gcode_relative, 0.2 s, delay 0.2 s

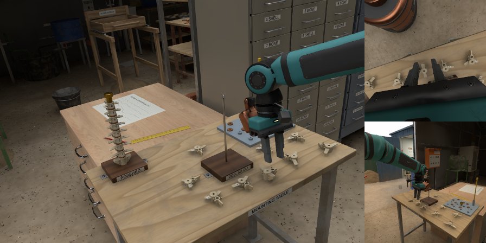R 663 41 117, -17 8 -98, 41 91 0, 31. Camera 338 740 605, 62 -66 -43, -76 -65 -10

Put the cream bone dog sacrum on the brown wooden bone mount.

G91 G1 X16.5 Y-11.0 Z-18.4 A0.0 B0.8 C1.0 S31.4
